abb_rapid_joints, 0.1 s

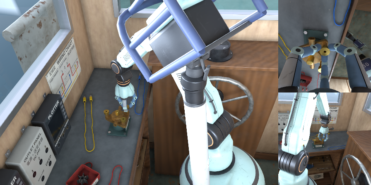R joints 9 17 113 3 41 167, 417 -64 104, 0 1 -100, -100 -3 0, 21, tips 0 -18 146, 16 9 146, -16 9 146. Torso joints 251. Base. Camera -201 651 1010, 45 -60 -66, -83 -56 -5
MoveAbsJ [8.7,17.4,113.2,2.8,40.7,167.5], vmax, fine, tool0;
g_MoveTo 20.8;
Set_thumb [0.0,-18.1,145.6];
Set_index [15.7,9.4,146.3];
Set_middle [-16.4,9.3,146.2];
Set_torso [251.4];
Set_base [0.0,0.0,0.0];

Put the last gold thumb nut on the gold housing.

MoveAbsJ [8.7,17.5,113.2,2.8,40.6,166.1], vmax, fine, tool0;
g_MoveTo 5.8;
Set_thumb [0.0,-14.6,144.1];
Set_index [10.7,7.9,144.3];
Set_middle [-10.4,5.8,142.7];
Set_base [0.0,-0.1,0.0];
